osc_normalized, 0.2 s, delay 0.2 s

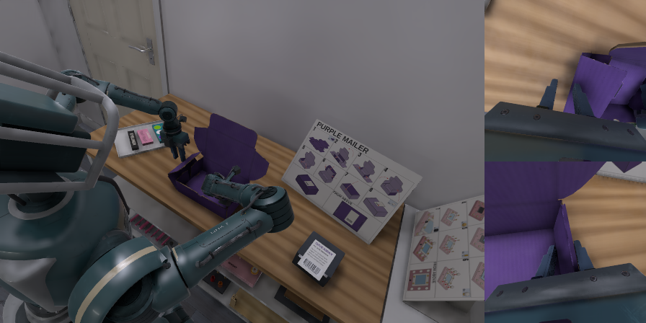R 540 -92 33, 63 -11 -77, 14 -96 25, 34. L 494 202 83, 3 -17 -99, 15 -97 17, 30. Base. Camera 3 -446 821, 61 41 -68, 64 -76 10

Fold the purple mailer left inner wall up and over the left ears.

[0.000, 0.000, 0.000, 0.000, 0.000, 0.000, 0.38, 0.014, -0.090, 0.018, 0.002, -0.003, 0.002, 0.09, 0.000, 0.000, 0.000]
